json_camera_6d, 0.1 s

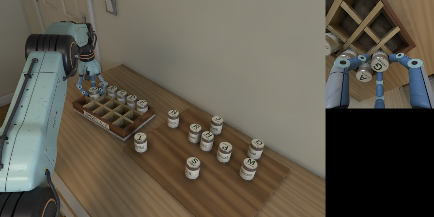R -300 -82 1065, -1 78 63, -94 -22 26, 50, tips 0 -33 146, 28 17 146, -28 17 146. Base. Camera 678, 1 -78 -62
{"arm": {"position": [-0.300, -0.082, 1.065], "rotation": [-0.339, 0.589, -0.734, -0.941, -0.220, 0.258], "gripper": 0.050, "thumb": [0.000, -0.033, 0.146], "index": [0.028, 0.017, 0.146], "middle": [-0.028, 0.017, 0.146]}, "base": [0.000, 0.000, 0.000]}

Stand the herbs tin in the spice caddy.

{"arm": {"position": [-0.299, -0.092, 1.056], "rotation": [-0.339, 0.589, -0.734, -0.941, -0.220, 0.258], "gripper": 0.050, "thumb": [0.000, -0.033, 0.146], "index": [0.028, 0.017, 0.146], "middle": [-0.029, 0.017, 0.146]}, "base": [0.000, 0.000, 0.000]}
